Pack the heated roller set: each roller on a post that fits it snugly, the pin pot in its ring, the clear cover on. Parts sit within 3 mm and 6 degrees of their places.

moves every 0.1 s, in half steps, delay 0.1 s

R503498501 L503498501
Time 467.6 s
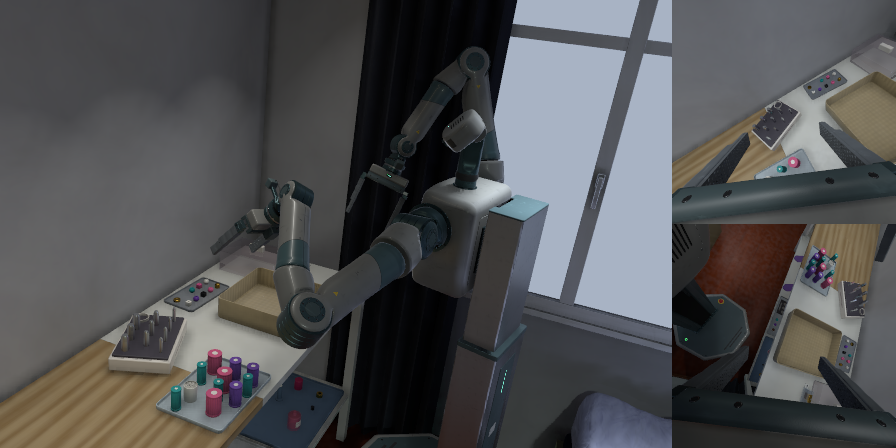C521 R545674709465590474407470519128e617547748 L449673628439573532565522573128e502668536

B500503502
B500510508
B501519516
B501529524
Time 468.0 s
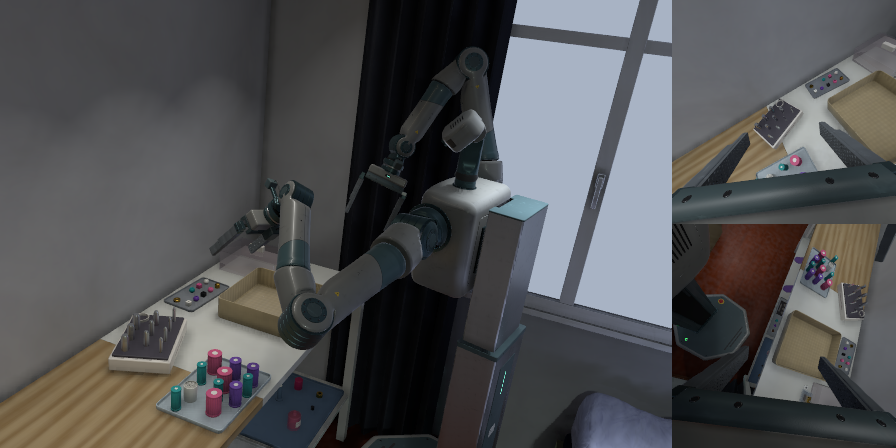C521 R543674706466590473406470518128e615547747 L448672624439573530563522574128e502668533

B501538531
B500546537
B500553543
B500558548
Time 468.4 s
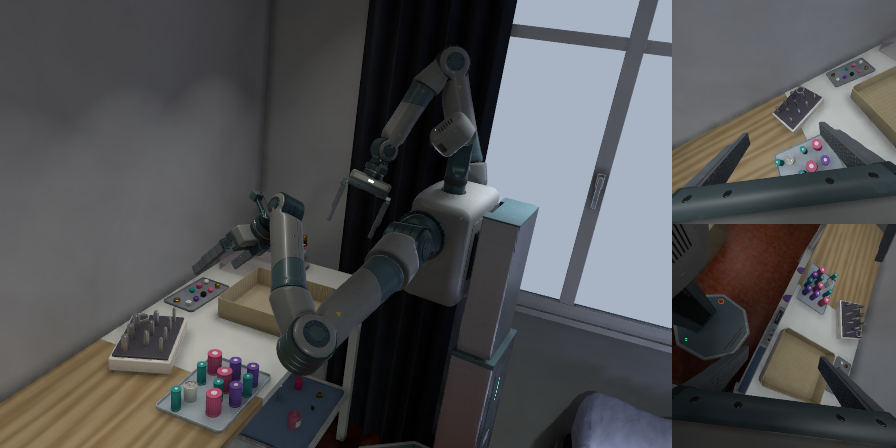C521 R528674684469590470405470508128e598547734 L441673593436573524556522580128e504668512

B500561551
B500563552
B500564553
B500563552
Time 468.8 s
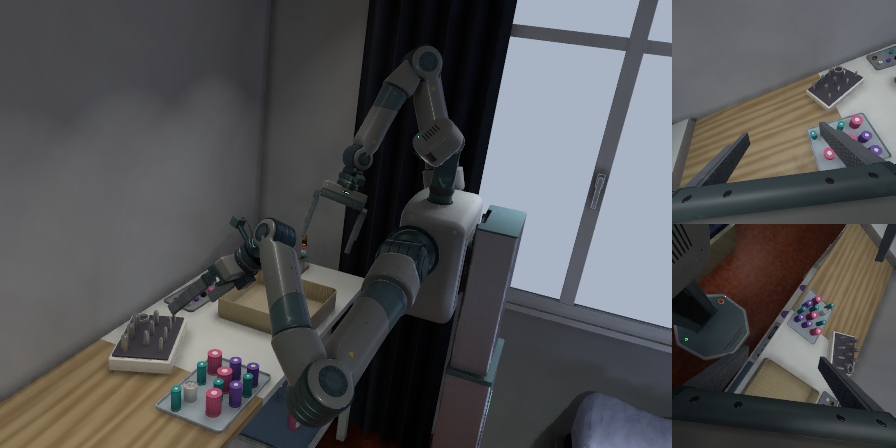C521 R509674648474590466405470494128e572547709 L438673545433573515543522587128e512668475

B500561550
B500557546
B500551542
B500543537
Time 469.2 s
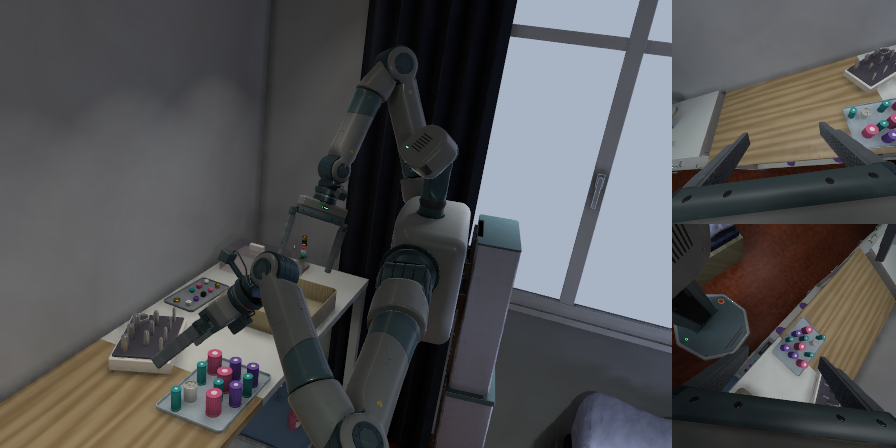C521 R497674611479590463407470480128e550547680 L441673499432573505530522593128e525668440

B500535530
B501527522
B501518514
B500508507
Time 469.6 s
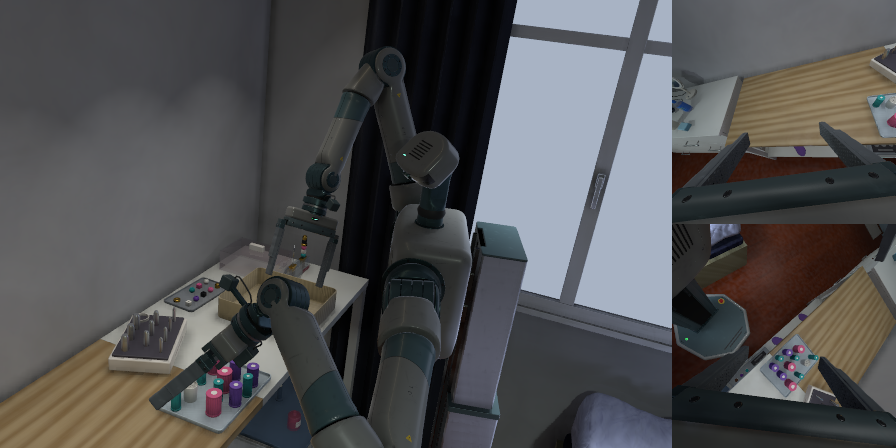C521 R493674591482590461409470473128e538547662 L446673474432573500523522595128e536667420

hold
hold
hold
hold
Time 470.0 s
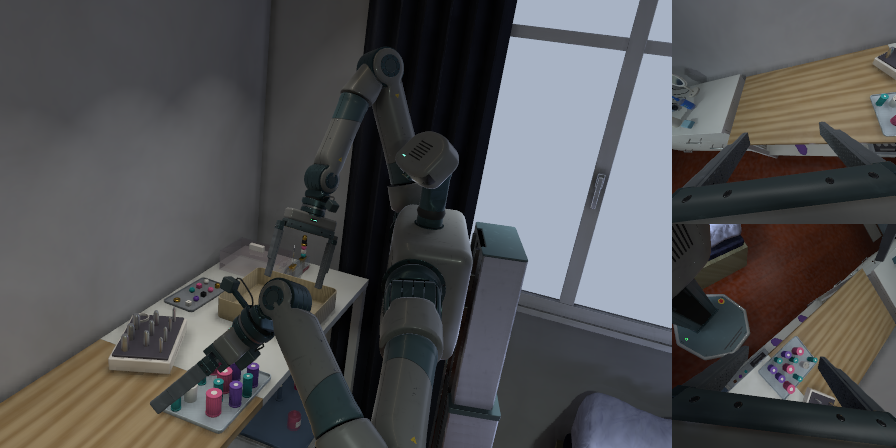C521 R492674590482590461409470472128e537547659 L447673473432573499522522595128e537667417

hold
hold
hold
hold
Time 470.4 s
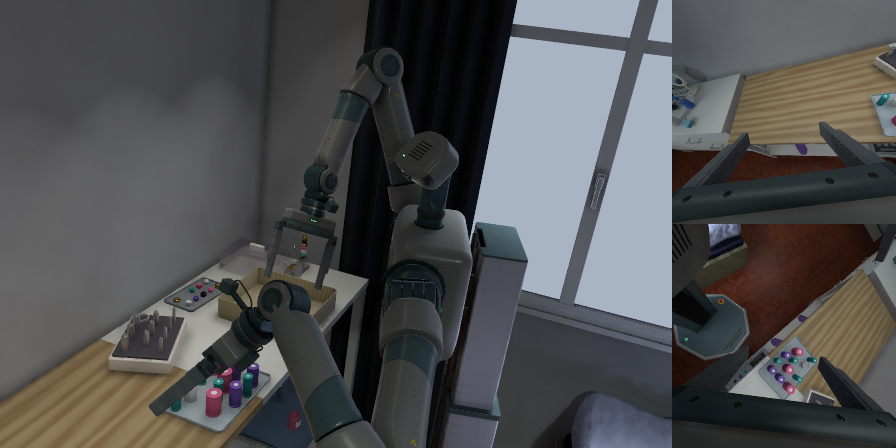C521 R492674589482590461409470472128e537547658 L446673472432573499522522595128e538668417

hold
hold
hold
R487522502498512497500
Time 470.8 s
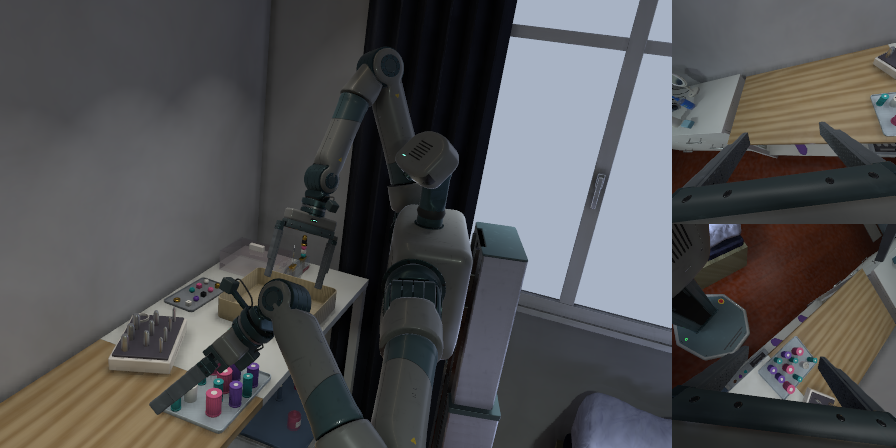C521 R492674589482590461409470472128e537547659 L447673473432573499522522595128e537668417

R470544505496524493493
R452568508493536490500
R447574507491542489489
R456562503493536493500
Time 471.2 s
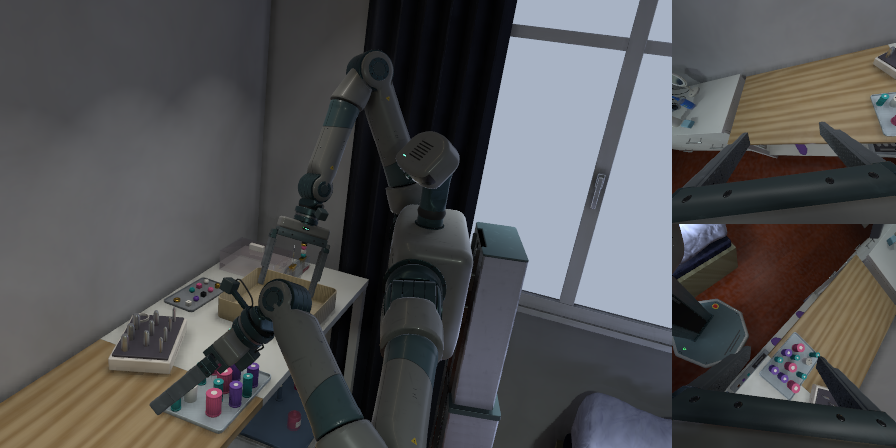C521 R487681590481590461405473486110e530549655 L447673472432573499522522595128e537668417

R471542503495526496500e445528482
R482528505498516497500e459522496
R486522507498514497500e462524508
R486524507498514497500
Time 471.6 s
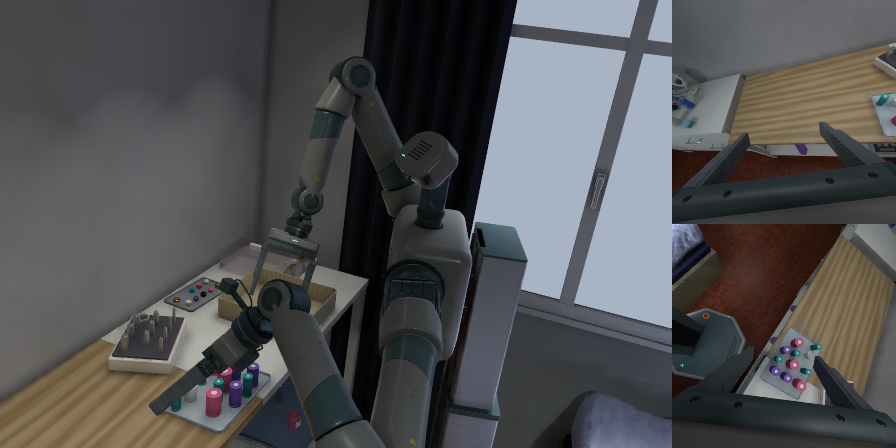C521 R481689590478590461403477501110e519554650 L447673472432573499522522595128e537668417

R483522504498514497500
R485522503498512497490
R476534504497520495500e450536507
R463556505493530493479e426558515
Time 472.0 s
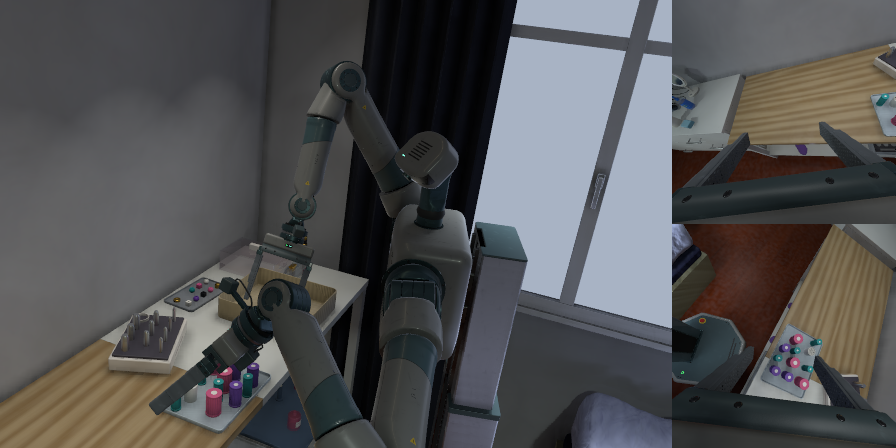C521 R478693590477590462403479509100e513557651 L446673472432573499522522595128e537668417

R450574507492540491500e407578519
R442584510491546489489e403590516
R442586507492548488500e409594515
R442586507492548488490e416596515
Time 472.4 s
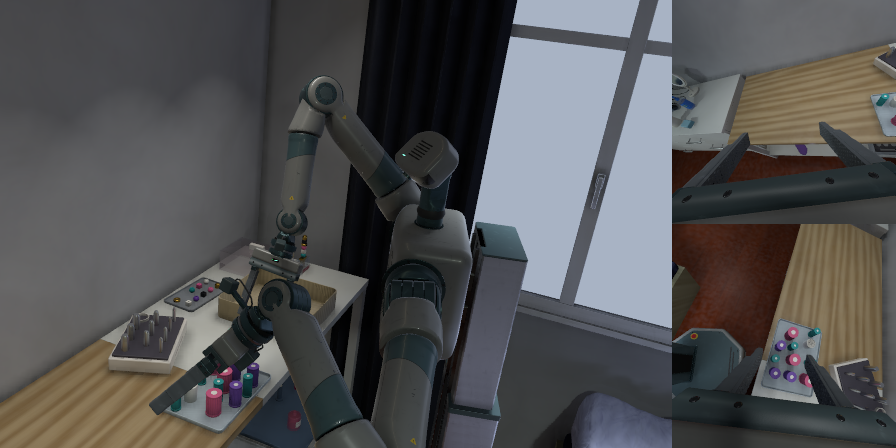C521 R469706591474589463406486532078e500569654 L446673473432573499522522595128e537668417

R447586507492546488500e423600515
R446588509491546489489e429600516
R448590508491544489500e432604514
R448592508492542491496e437608518
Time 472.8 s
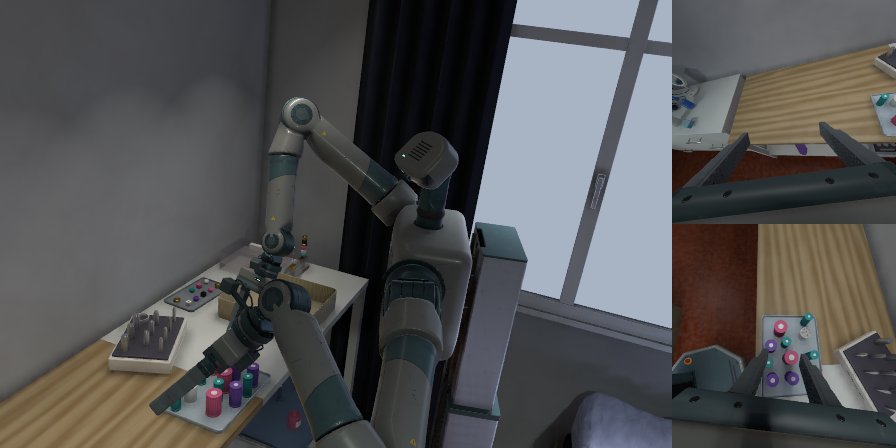C521 R459721592471590467418495557057e486585657 L447673472432573499522522595128e537668417

R454590507494532494500e444616528
R463588505e453622541
R474570505499508498500e466600539
R488540503e482562524
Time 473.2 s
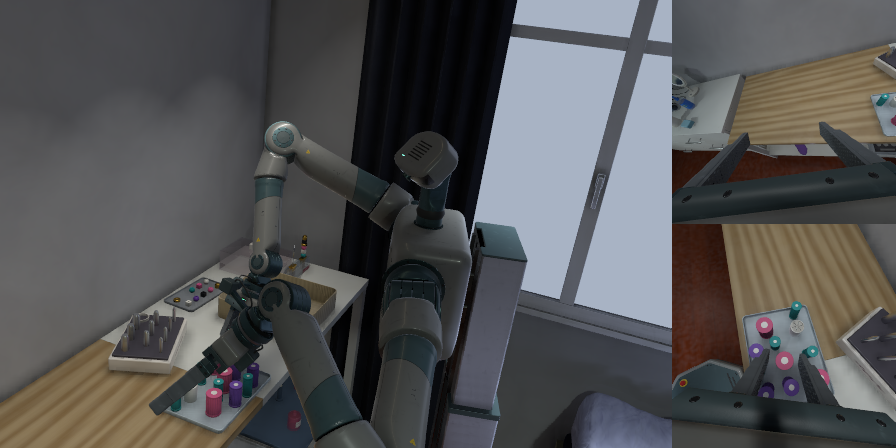C521 R451736593469590469429500570053e477604661 L446673472432573499522522595128e538668417

Re492526510
hold
hold
hold
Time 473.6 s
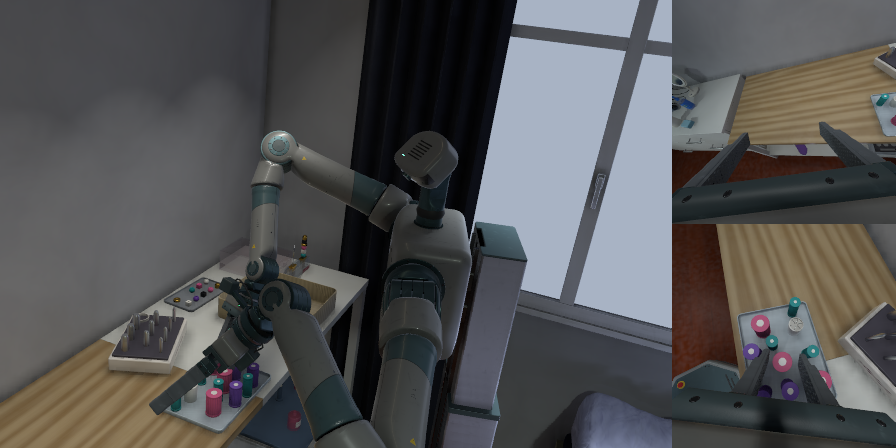C521 R450740593469590469429500571053e474611665 L447673472432573499522522595128e538668417

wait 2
R502498503
hold
R504496502
hold
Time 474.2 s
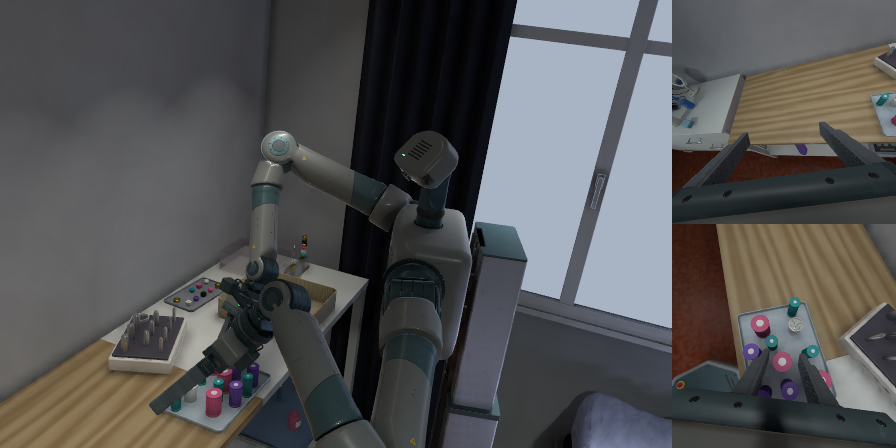C521 R450740593469590469429500571053e474611665 L447673472432573499522522595128e538668417

hold
hold
R501528502498500501500e491546518
R503554501e485590539
R504576502e483618547
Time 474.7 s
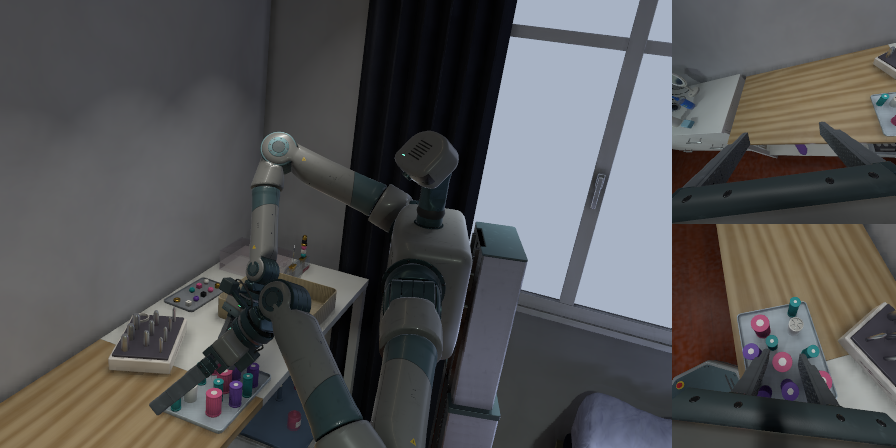C521 R450742593469590469429500571053e474612666 L447673472432573499522522595128e538668417

R502572503e489612541
R502550503e494578528
hold
hold
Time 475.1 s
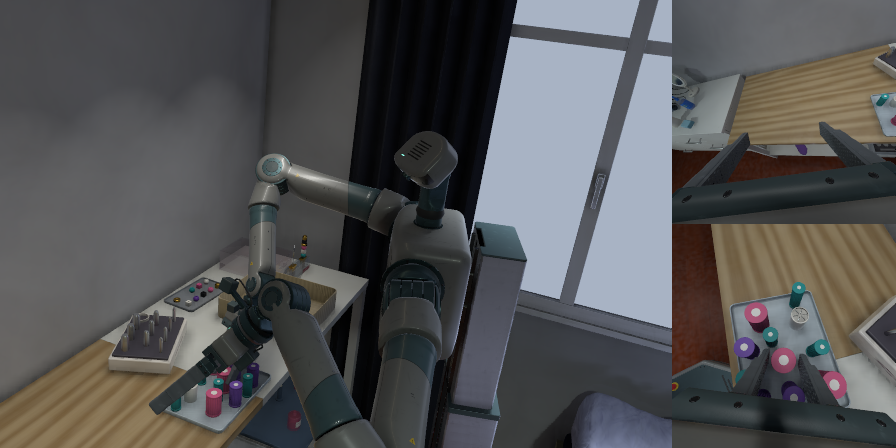C521 R450753593469590469429500571053e472630673 L446673473432573499522522595128e538668417

R503498501500500500460
R501498502500500500460
R501498502500500500461
hold
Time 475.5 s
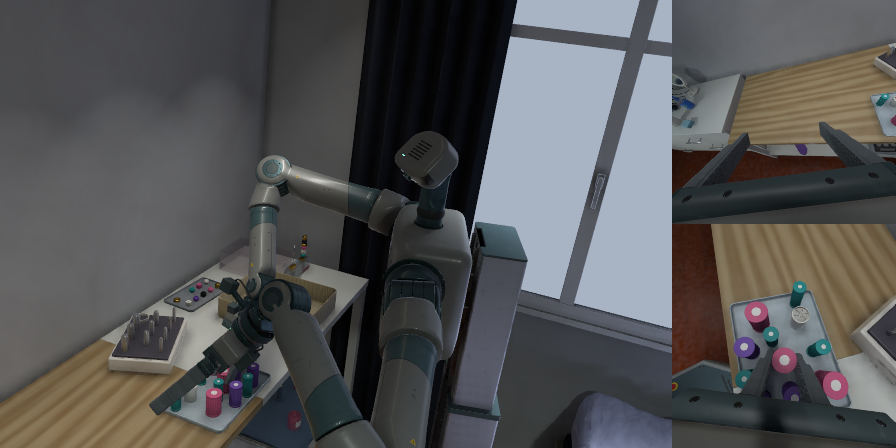C521 R450753593469590469429500571039e472632673 L447673472432573499522522595128e538668417

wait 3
R503470501e507494514
R501440502e516482535
R497404507498502501500e526464550
R489386512498506501500e531444547
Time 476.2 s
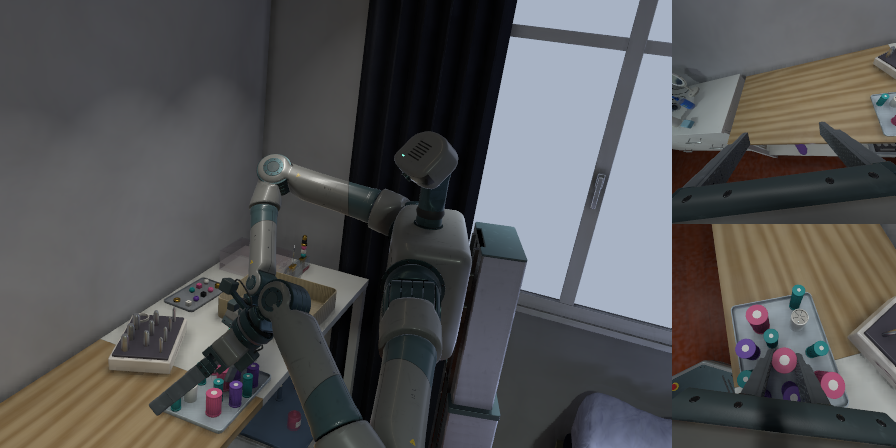C521 R450749593469590469429500571039e473631676 L446673472432573499522522595128e537668417

R461390528500516500500e532444548
R434406546500526500500e532456544
R409432562500532500500e526468536
R396454571500536500500e519478526
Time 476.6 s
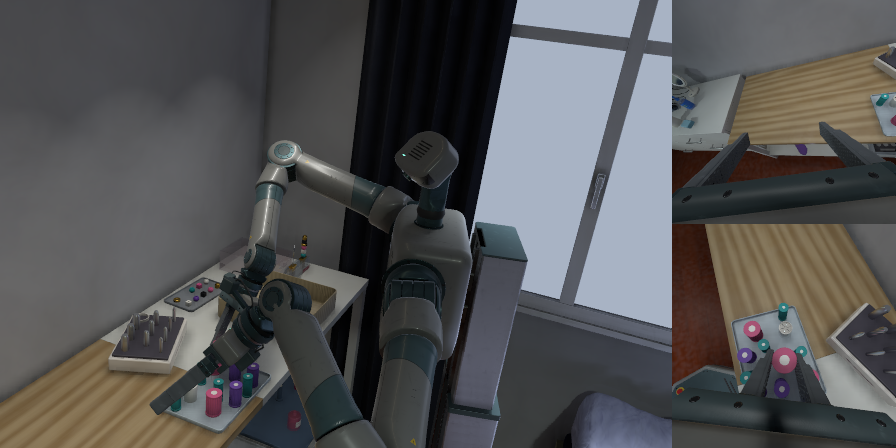C521 R445732597466590471435500576039e478622684 L447673472432573499522522595128e538668417

R388470577501536502500e514510532
R386478578501536502500e508524526
R387482580501536502500e503522515
R387482580501536502500e498510501
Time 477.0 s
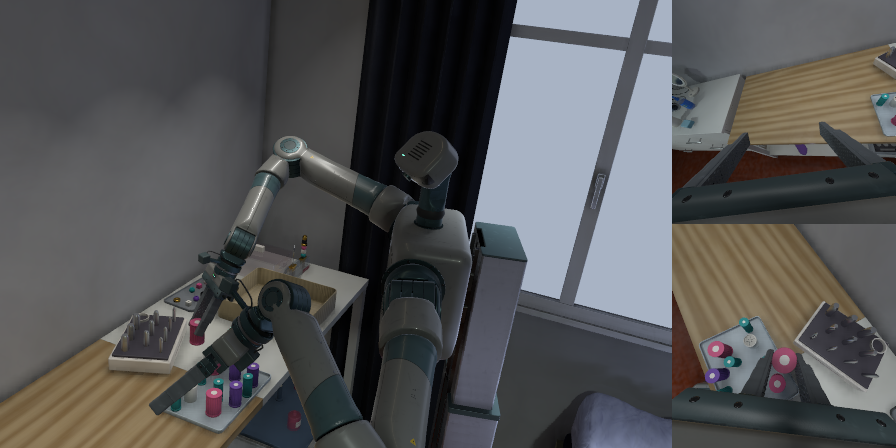C521 R426725609462590479452500588039e481621690 L447673472432573499522522595128e538668417

R387484580501536502500e493506490
R387484580501536502500
R387484580501536502500
R387484580499536503500
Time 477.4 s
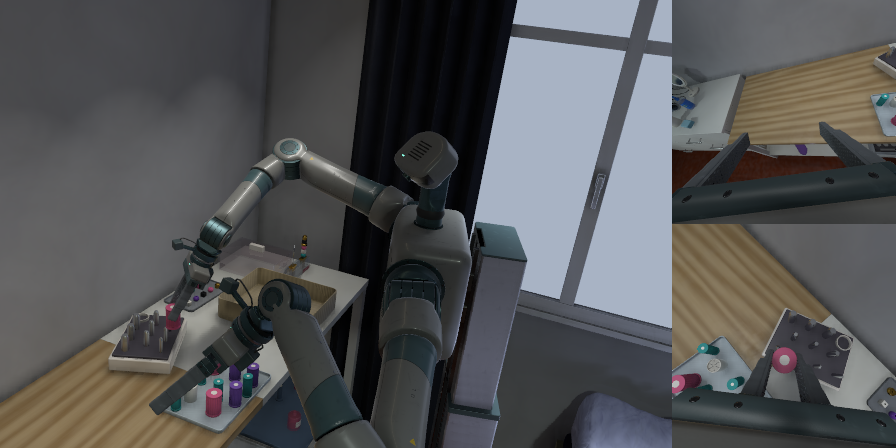C521 R406723622458590488471500596039e481623690 L447673472432573499522522595128e538668417

R387486580499538503500
R391488577499536503500e473526460
R406496567501528502500e472532458
R423502554501520502500e478532464
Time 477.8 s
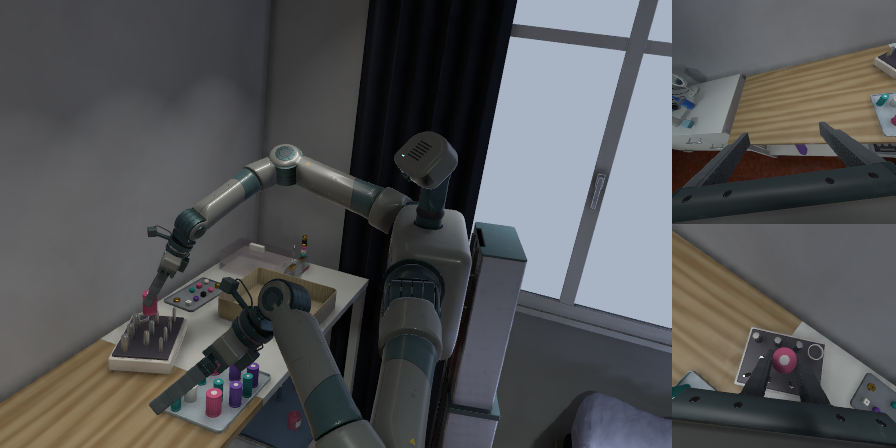C521 R387721635457590497493500600039e478627686 L447673473432573499522522595128e538668417

R453506534
hold
R497500507501502502500
hold
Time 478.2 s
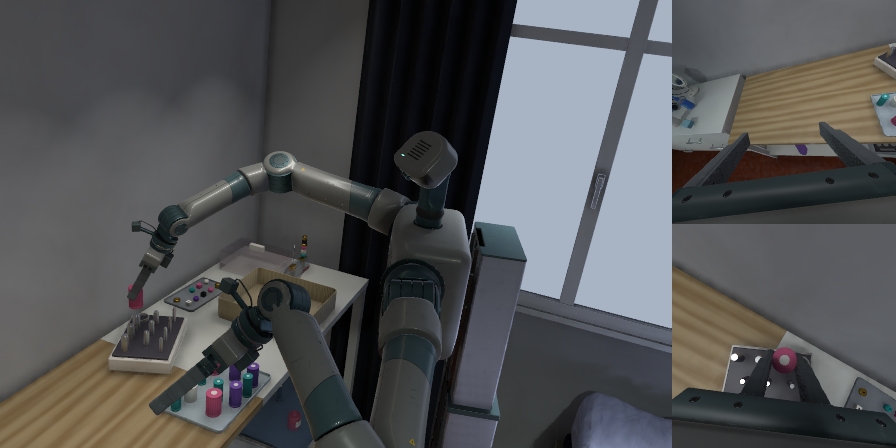C521 R376722642456590501501500600039e475631682 L446673472432573499522522595128e538668417

R503496501
hold
R501512502
R503536501
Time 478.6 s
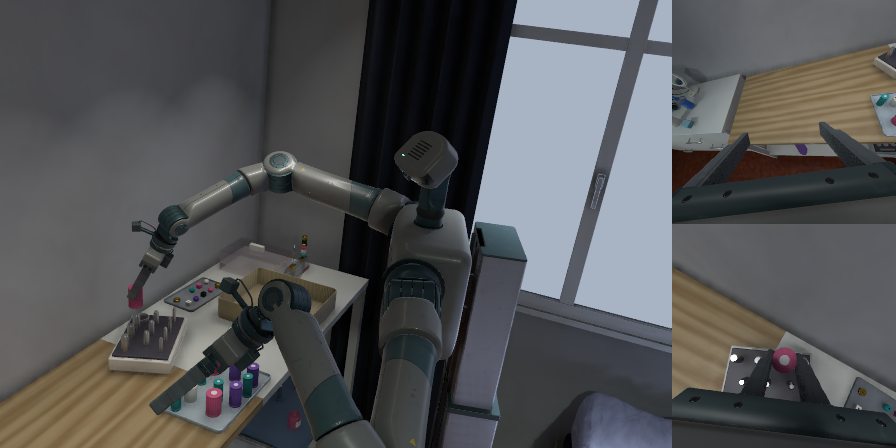C521 R376722642456590501502499600039e475631681 L447673472432573499522522595128e538668417

R503558501
R503570501
R503574501
R503572501e492546484
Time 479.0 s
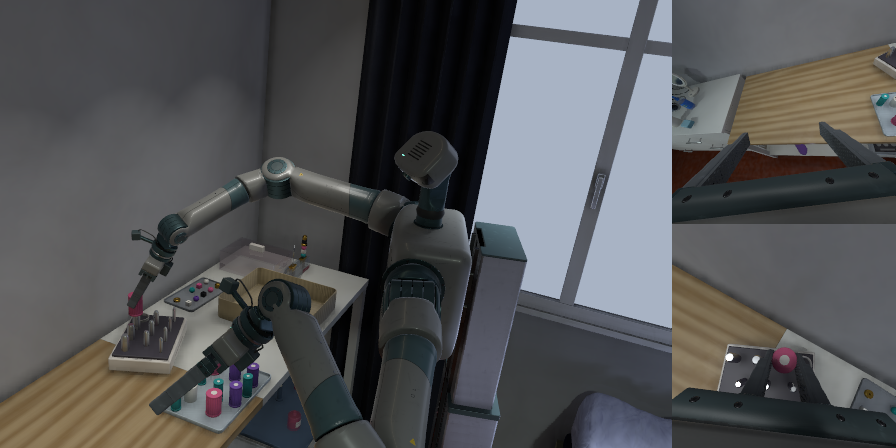C521 R376730642456590501502499600039e474636680 L447673472432573499522522595128e538668417

R503558501
R503536501
R503516501498500501511
hold
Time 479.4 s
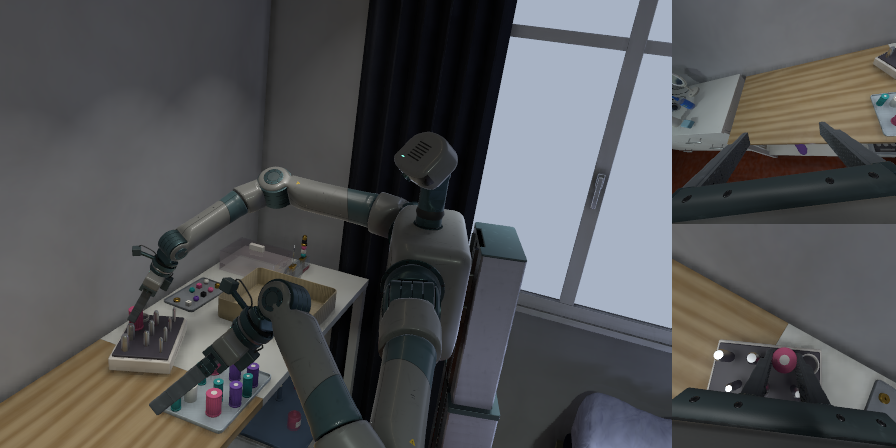C521 R376741642456590501502499600039e473642679 L447673473432573499522522595128e537668417

R502500503500500500500
hold
hold
hold
R503470501
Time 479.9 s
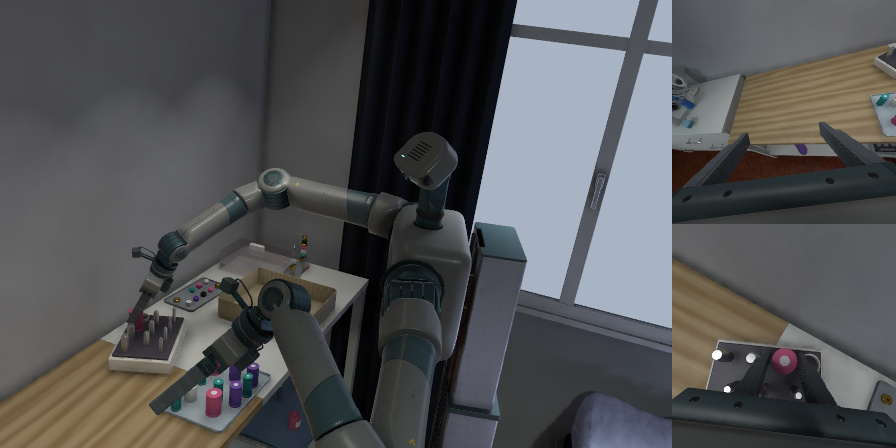C521 R376741642456590501502500600050e473643679 L447673472432573499522522595128e537668417

R503442501
R504404499500498500500
R514388496500494500500e514432517
R539392483500492500500e521420524
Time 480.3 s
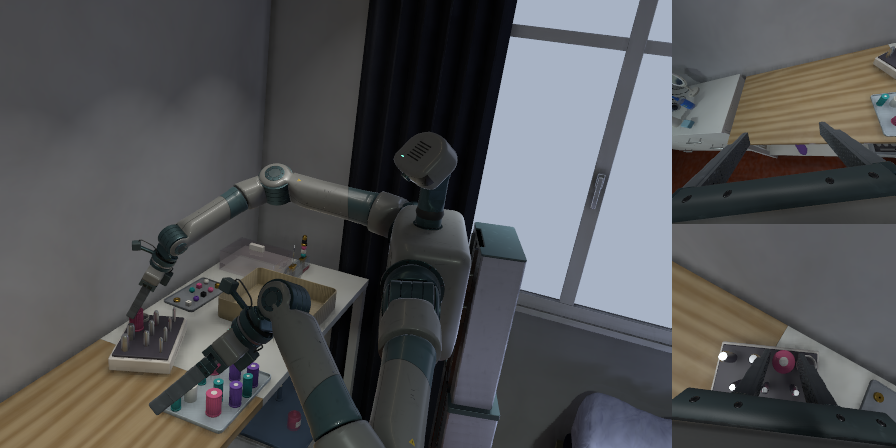C521 R376734642456590501502499600050e474639680 L446673472432573499522522595128e537668417

R571412472500492500500
R598448459500492500500
R612474452500492500500
R622496448499492498500e524460525
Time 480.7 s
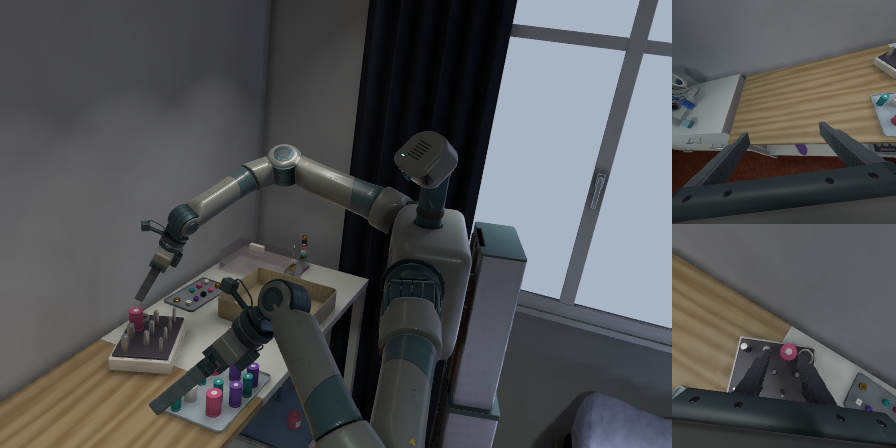C521 R385718637455589499497499600050e478625686 L447673472432573499522522595128e538668417

R623508447499492498503e519468518
R625514446499490498500e514478514
R625516446499490498500e509488511
R623518447499492498500e506496508
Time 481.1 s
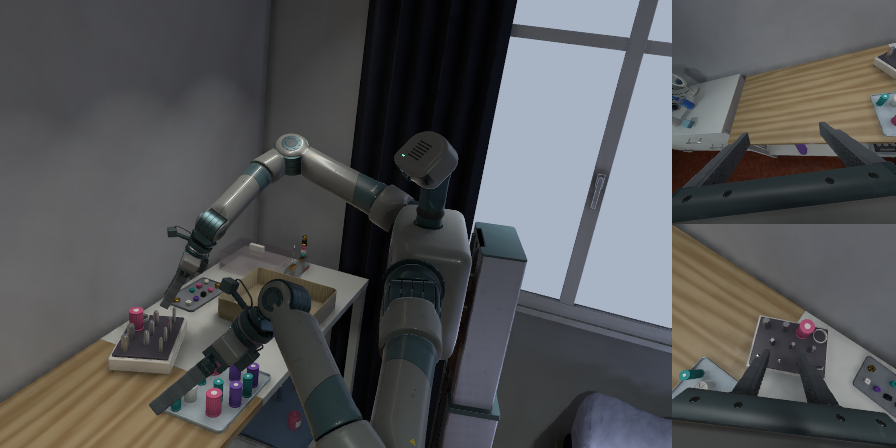C521 R405718628455589497492499600053e482618690 L447673472432573499522522595128e538668417

R622522448499492498500e500500500
R620530449499492498500
R614544451499490498500
R593570460500490500500
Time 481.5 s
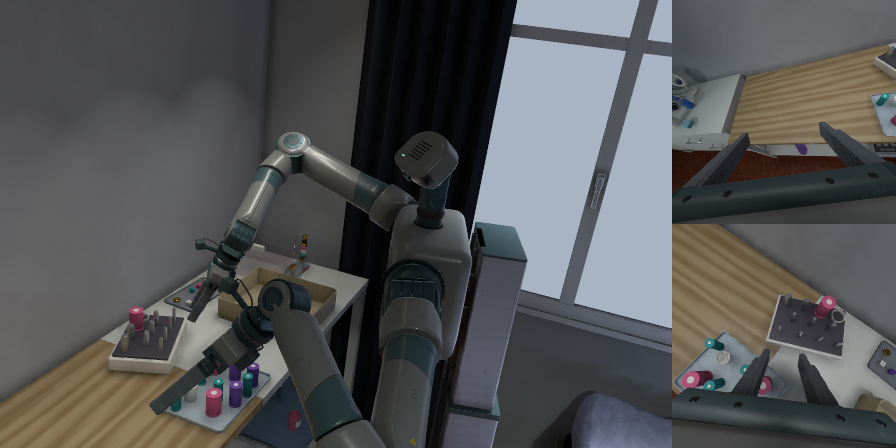C521 R426722620455589495487500599053e483618691 L447673473432573499522522595128e538668417

R571590470500492500500
R542592484499494498500
R522578493499496498500
R509550499
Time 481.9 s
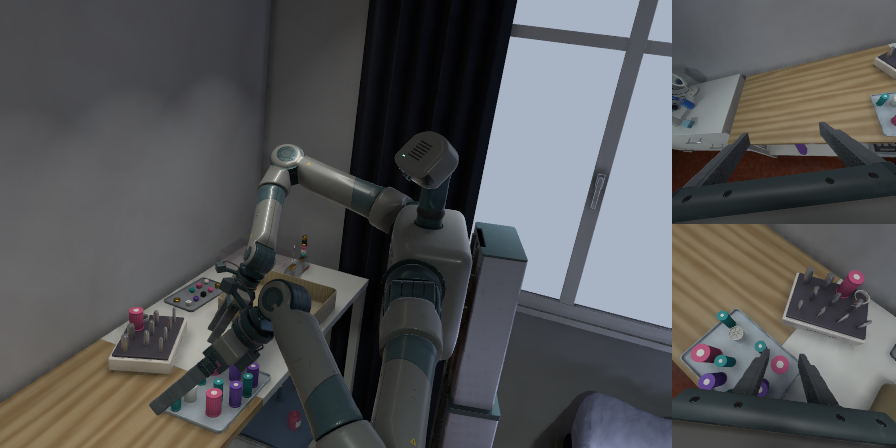C521 R439735614456589493482499598053e479629689 L447673472432573499522522595128e538668417

hold
hold
hold
hold
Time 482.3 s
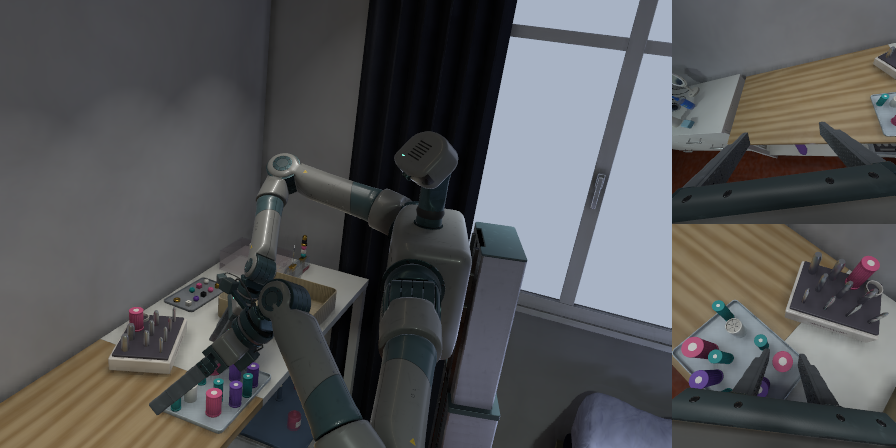C521 R440742613456590492481500598053e478634689 L447673472432573499522522595128e537668417

hold
R501522502
R501544502
R501560502
R501558502e497562502
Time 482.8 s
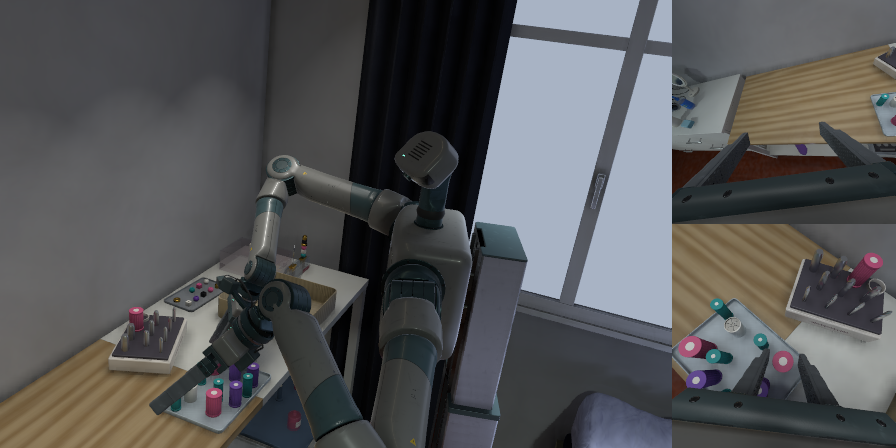C521 R440745613457590492481500598053e478637688 L447673472432573499522522595128e538668417

R503540501e499550503
hold
R501504502
R503500501500500500460
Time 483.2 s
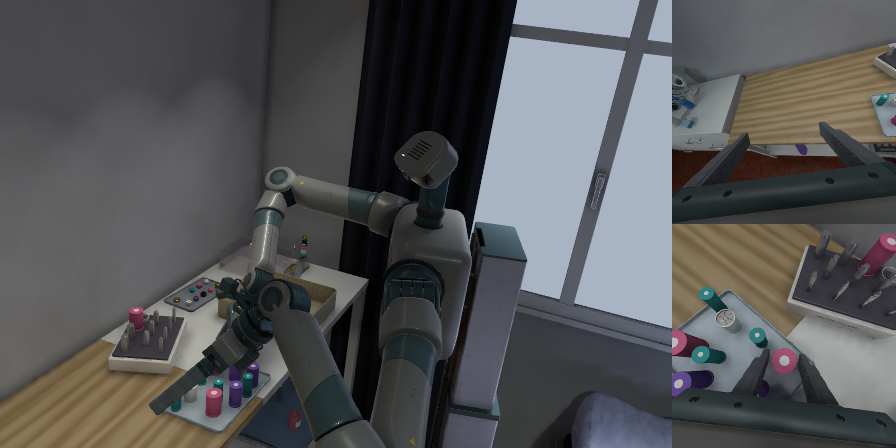C521 R440753613457590492481500598053e477645688 L446673473432573499522522595128e538668417

R501498502500500500460
R501498502500500500461
hold
hold
hold
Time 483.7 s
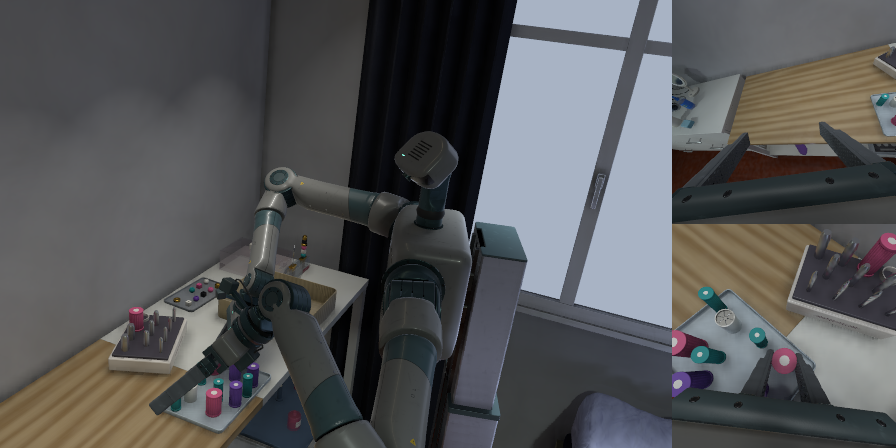C521 R439753613457590492481500598039e477645689 L447673472432573499522522595128e538668417

R503470501
R503438501
R498402501
R489384502
R461384502500502500500
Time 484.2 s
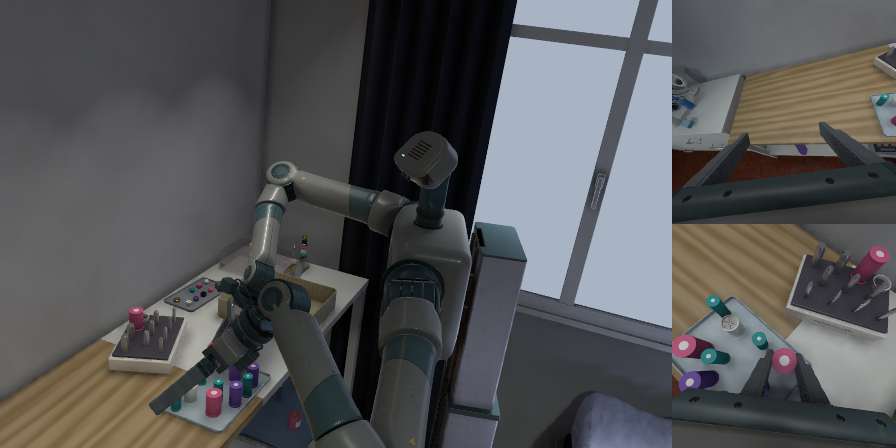C521 R439745613456590492481500598039e478639690 L446673472432573499522522595128e538668417

R429398501
R400424501500504500500
R381446502
R371464501499504503500
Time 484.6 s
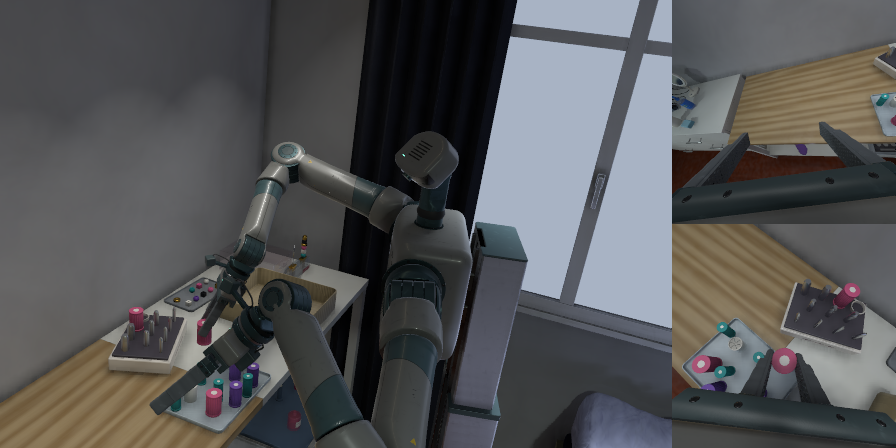C521 R429728613457590493482500598039e480624689 L447673472432573499522522595128e538668417

R367472502499504503500
R368478504499504503500
R366482505499504503500e471522445
R365484503e469530439
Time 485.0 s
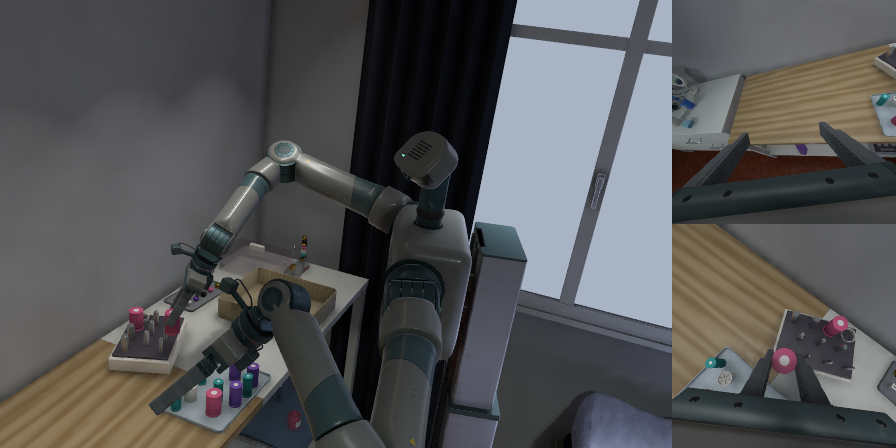C521 R407723613457590493485500599039e477623682 L446673472432573499522522595128e538668417

R368488504499504503500e467538433
R384494502
R407502504
R445506503
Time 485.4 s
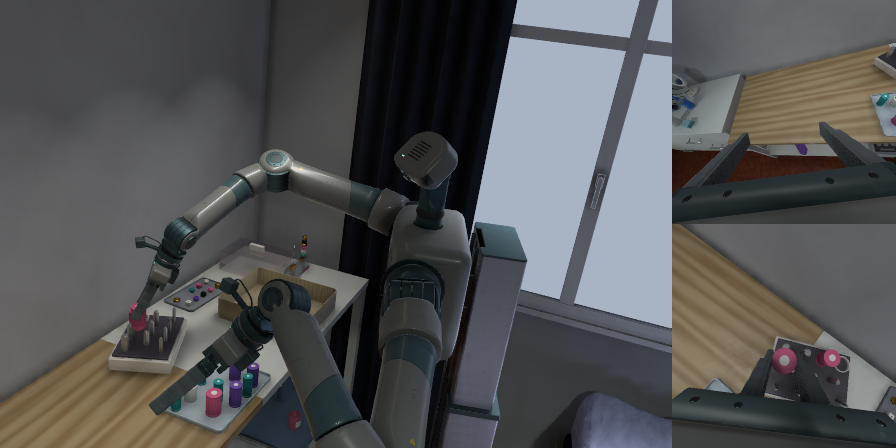C521 R384721613456590494487500599039e472628672 L446673472432573499522522595128e537668417

R475504502
hold
hold
hold
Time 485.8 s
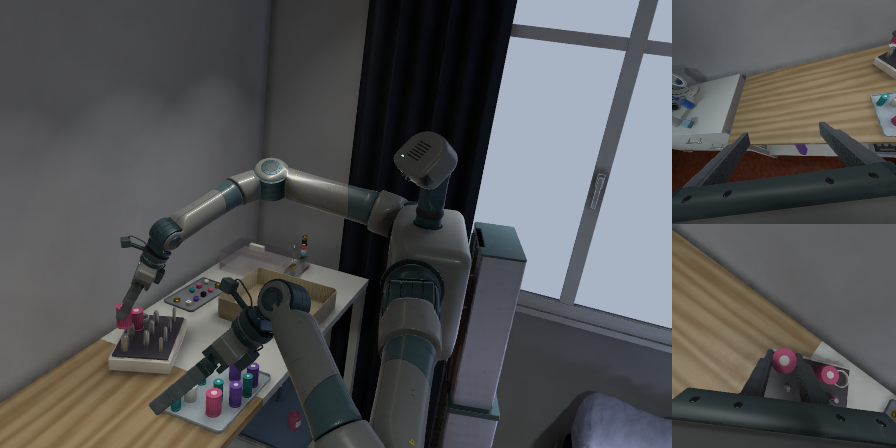C521 R377721613455589494487500599039e470632668 L446673473432573499522522595128e537668417

hold
hold
R501524502502502499500
R501550502
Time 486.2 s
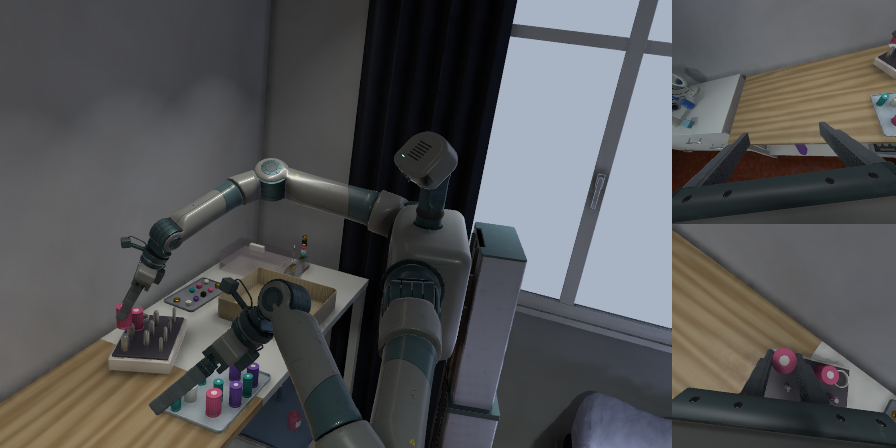C521 R377722613455589494487500599039e470633668 L446673472432573499522522595128e537668417

R501572502
R501574502500500500500e491552482
R502572503e493546483
R503564501
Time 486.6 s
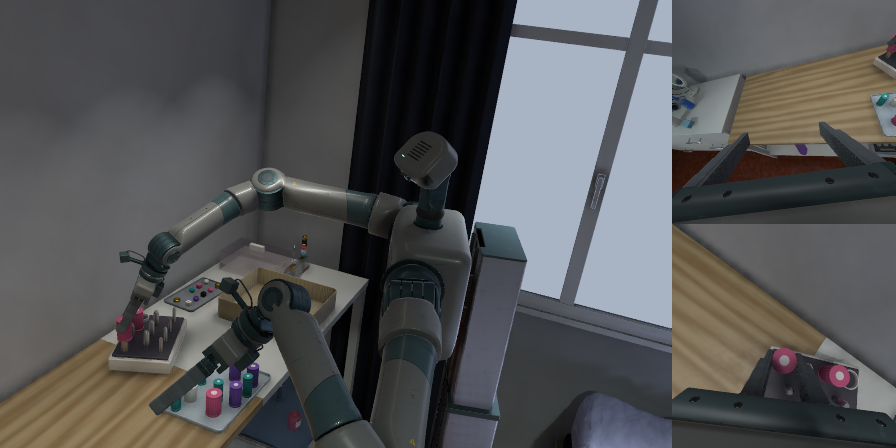C521 R377733613457590495488499599039e469639665 L446673472432573499522522595128e537668417

R504548502
R503526501500500500510
hold
R503500501
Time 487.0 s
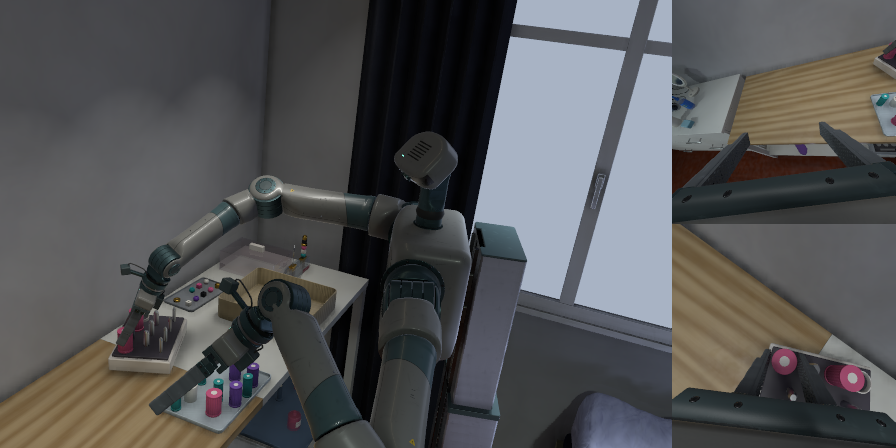C521 R377741614456590495488499599049e468645664 L446673472432573499522522595128e537668417

hold
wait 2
R502472503
R504442502500498500500
R504404499500492500500
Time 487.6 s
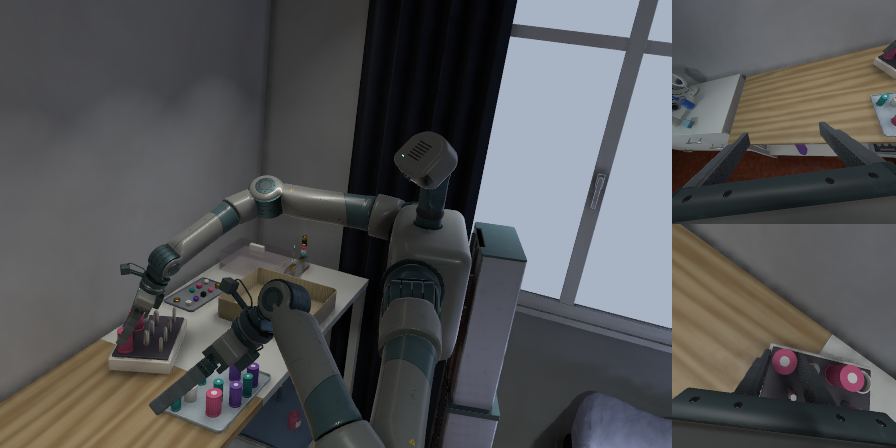C521 R377739614456590495488499599049e468645664 L446673472432573499522522595128e538668417

R514388493500484500500e511436524
R538390477500478500500e514430529
R568412457500474500500e518432531
R594446443500472500500e517446529
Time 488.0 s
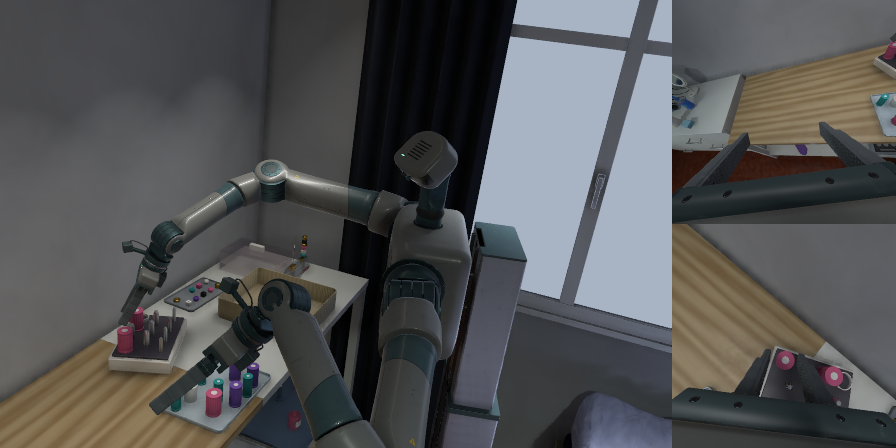C521 R380722611457590491478499598049e470634668 L447673472432573499522522595128e538668417

R607472434499472498500e515458523
R615494431499472498500e512466514
R617506430499474498500
R618512429499474498500
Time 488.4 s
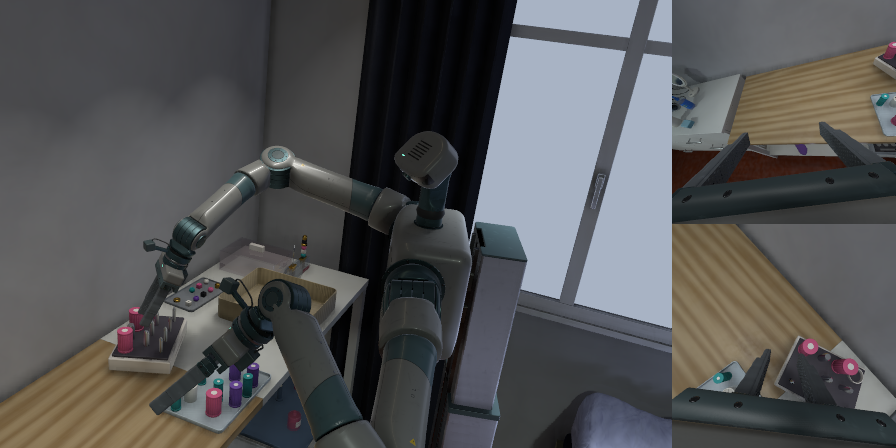C521 R397717600458590484463499593049e473625673 L447673472432573499522522595128e538668417

R618514429499472498500
R620514428499472498500
R618512429497472499500e496494483
R618514429497474499500
